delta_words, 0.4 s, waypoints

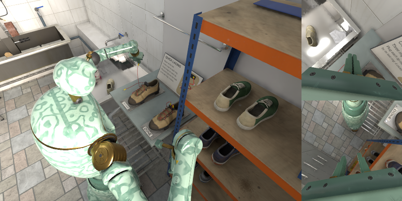R 75 686 245, -17 99 2, 14 0 99, 34. L -114 788 1148, 15 91 39, 95 -2 -31, 2. Base. Camera 974, -1 74 67, 100 2 0

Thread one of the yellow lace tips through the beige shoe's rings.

R away 1 tipaway 0 L right 39 down 85 near 20 tipnear 2 cw 22 tipleft 2 close 2 B500500500
